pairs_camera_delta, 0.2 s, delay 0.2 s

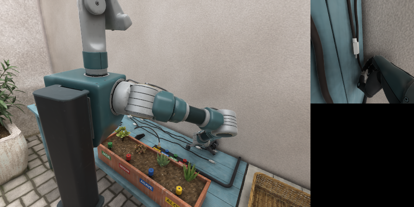R 400 326 1031, 64 76 11, 29 -38 88, 1, tips 18 35 105, 18 59 107, 6 44 64, -10 41 57, -21 41 52. Base. Camera 690, 6 -91 -40

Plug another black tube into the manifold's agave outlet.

position x=-83 y=-44 z=+16 rotation rx=-2.5 ry=-3.6 rz=+2.4 grip=-1 thumb thumb_x=+1 thumb_y=+8 thumb_z=-4 index index_x=+2 index_y=-10 index_z=-5 middle middle_x=+0 middle_y=+1 middle_z=-1 ring ring_x=+0 ring_y=+1 ring_z=-1 little little_x=+0 little_y=+1 little_z=-2 | base forward=+0 left=+0 turn_left=+0.0
